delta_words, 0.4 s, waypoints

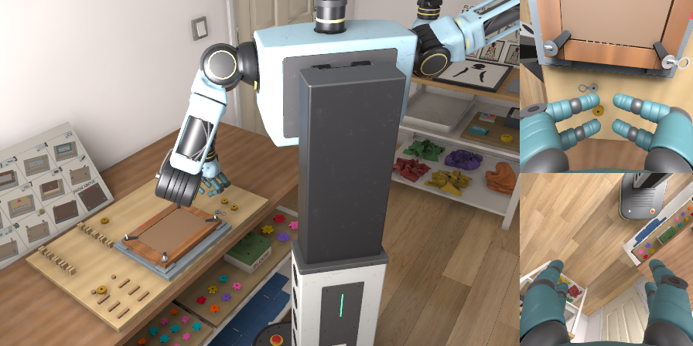R 463 480 1301, 0 100 0, -99 0 -14, 112, tips 19 -66 131, 19 66 131, -19 66 131, -19 -66 131. L -190 823 1140, -1 100 0, -86 -1 52, 14, tips 19 15 109, 19 -15 109, -19 -15 109, -19 15 109. Base. Camera 904, -2 55 83, 100 4 0

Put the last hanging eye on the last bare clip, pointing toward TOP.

R right 0t500500500i500500500m500500500r500500500 L right 35 down 36 near 3 cw 19 close 1t500500500i500500500m500500500r500499500 B500500500
